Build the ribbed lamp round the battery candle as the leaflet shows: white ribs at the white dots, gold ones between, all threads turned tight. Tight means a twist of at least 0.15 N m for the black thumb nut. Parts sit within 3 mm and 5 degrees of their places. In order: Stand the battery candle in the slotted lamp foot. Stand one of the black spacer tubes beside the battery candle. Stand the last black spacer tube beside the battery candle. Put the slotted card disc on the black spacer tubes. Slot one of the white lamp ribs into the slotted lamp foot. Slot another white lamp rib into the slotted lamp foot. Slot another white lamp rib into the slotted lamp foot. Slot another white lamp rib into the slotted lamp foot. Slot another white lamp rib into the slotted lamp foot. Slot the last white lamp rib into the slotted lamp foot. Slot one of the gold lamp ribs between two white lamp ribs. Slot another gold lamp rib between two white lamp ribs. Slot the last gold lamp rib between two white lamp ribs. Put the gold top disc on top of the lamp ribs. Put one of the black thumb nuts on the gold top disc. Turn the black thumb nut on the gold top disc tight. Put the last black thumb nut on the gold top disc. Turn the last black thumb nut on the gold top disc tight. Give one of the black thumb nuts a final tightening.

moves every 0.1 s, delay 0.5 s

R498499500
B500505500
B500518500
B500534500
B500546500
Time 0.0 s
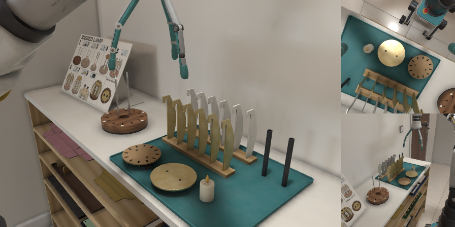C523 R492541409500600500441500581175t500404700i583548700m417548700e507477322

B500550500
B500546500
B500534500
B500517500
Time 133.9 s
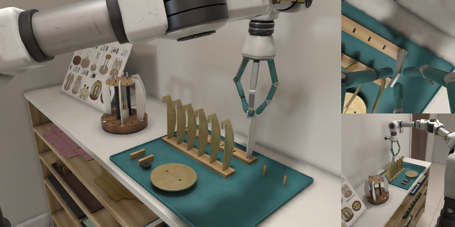C523 R554580436500600500564501423015t500486700i512507699m487507699e504506361

Rm504497500
Rt500500499i500500499m505496499
Rt500504499i496497498m502498498
Rt500509497i490493496m507495496
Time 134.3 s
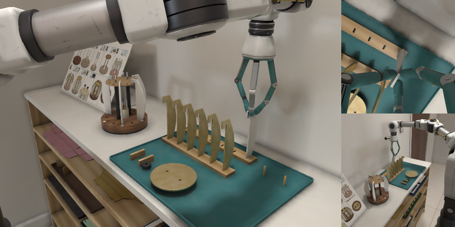C523 R554580436500600500564501423007t500491700i508505700m492506700e504506361

Rt500514495i485491494m512492494
R498497500i486491494m513491494
R498490500i488491494
R498481500
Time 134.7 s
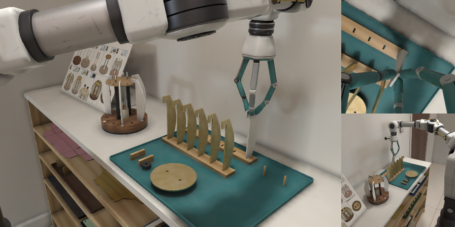C523 R554580436500600500564501423004t500490699i508505699m495504699e504506361

R498472501m512490494
R497467501
R494460502500505499500
R491453504500511499500
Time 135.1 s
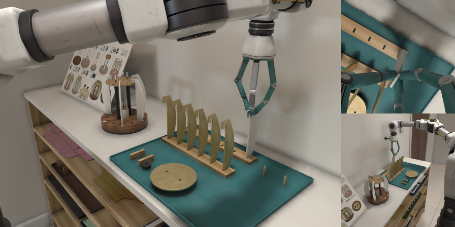C523 R554579436499600500564501423001t500492699i505504699m495504699e504505361

R481444508500520500500
R471440513499526500500i489490494e490471510
R460442519499531500500e488469510
R451448523499533500500
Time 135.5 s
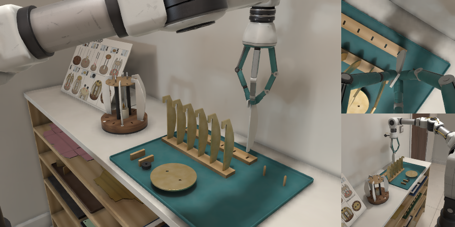C523 R554569437500600500563500422001t500492699i505504698m495504699e503501362

R443457527500536500500
R438464529500537500500i489490495m511489495
R435472530500539500500
R433477532500540500500e487478514
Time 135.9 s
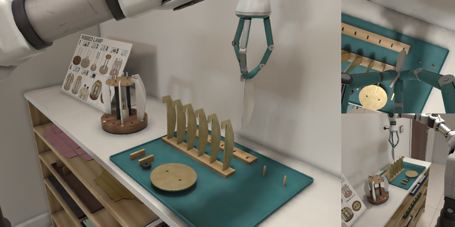C523 R546550440500600500539500408001t500492699i505504698m495503699e500492364

R432481532500542501500e486478517
R432483532500543501500e484477520
R431483532500543501500
R431484532500544500500i489489494m510489494
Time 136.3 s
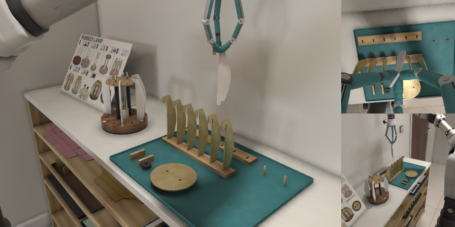C523 R526537450501600500497500400001t500491699i505503699m495503699e496483367

R431484532500544500500
R431484532500544500500
R432484532500544500500
R431485532500544500500e468476530
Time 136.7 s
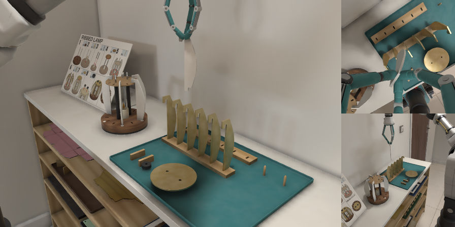C523 R503531461501600499450500414001t500491699i505503699m495503699e490474374

R431488533500544500500e465476531
R431492533500544500500
R432502532500543500500
R435513531500541500500i490489495
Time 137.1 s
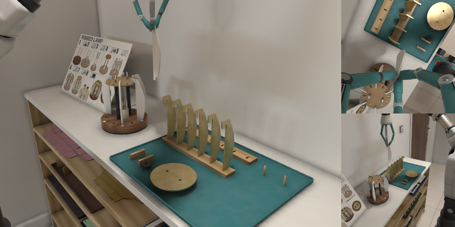C523 R480526471501600499413500450001t500491699i505503699m495503699e481466384

R442528527501539500500
R451541523501537499500
R463554517501537499500
R473563512501536500500e488505520
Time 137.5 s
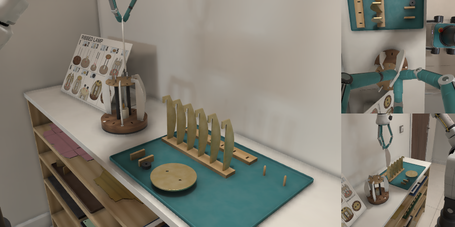C523 R457524483501600498400501499001t500491699i505503699m495503699e468458396

R483569507501535500500m509489495
R491570503501533500500
R495564501500528500500
R498555500500523500500
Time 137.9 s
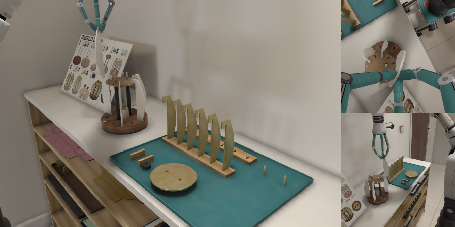C523 R440536491501600498410502543001t500491699i505503699m496503699e459457405

R500542501500515500500
R501528502501510500500
R500516501i491489495
hold
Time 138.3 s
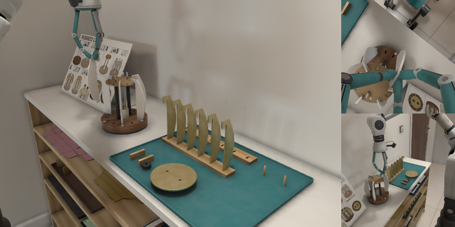C523 R436560493501600498433502574001t500491699i505503699m495502699e457459412

hold
hold
hold
R506498504
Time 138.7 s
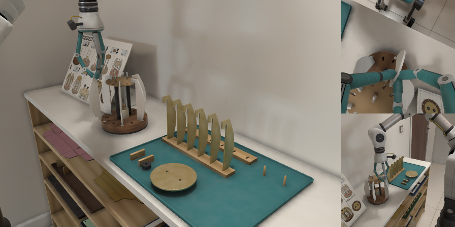C523 R436572493500600498445502583001t500491699i505502699m495502699e457463415

R513497508i492489495m508489495
R517497509
R515497508
R509499505
R503500503500500499500
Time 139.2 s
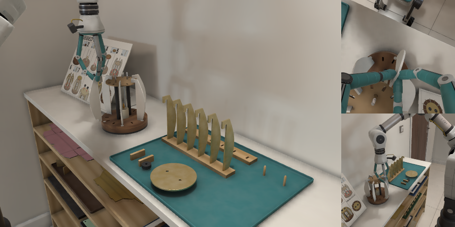C523 R437572494500600498445502584001t500491699i505502699m495502699e458463415

R500504501
R499506501
R499505500
hold
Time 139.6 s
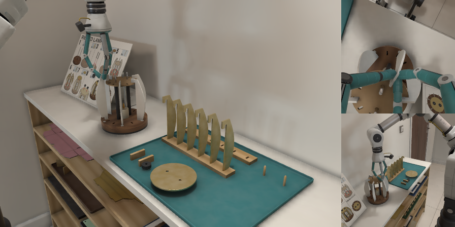C523 R442572496500600498445502584001t500490699i505502699m495502699e460465416

R498501500
hold
R497500501
hold
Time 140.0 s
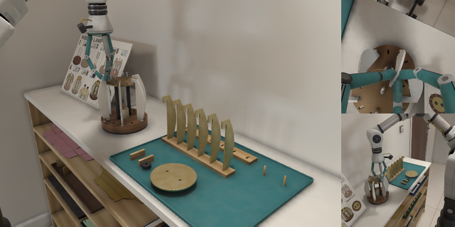C523 R442573496501600498445502584001t500490699i505502699m495502699e460466417

hold
hold
R499499500
hold
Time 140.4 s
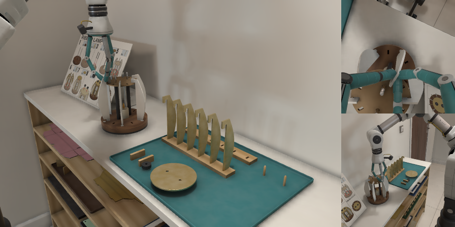C523 R442574496501600498445502584001t500490699i505502699m495502699e460466417

hold
R499500500
R498502500
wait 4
R499500500
